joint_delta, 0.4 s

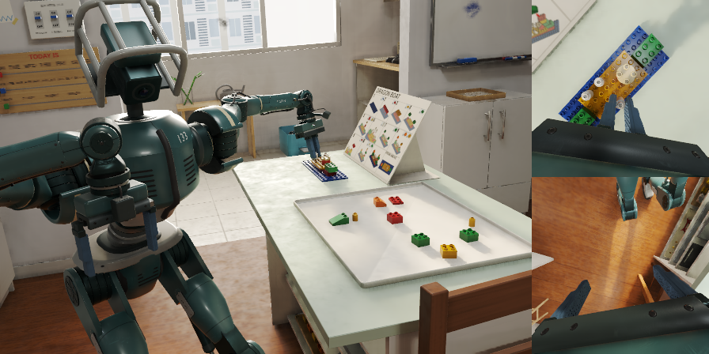R joints 121 62 -97 124 -66 99 -117, 343 -237 182, 0 0 -100, 0 100 0, 110. L joints 84 136 -92 56 -68 85 -83, -74 759 64, 26 0 -97, -2 -100 -1, 15. Torso joints 259. Base. Camera 1091 -579 558, -70 65 -31, 69 72 -7

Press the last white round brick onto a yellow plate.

R499501500501499500500500 L502492489494497500501485 B500500500
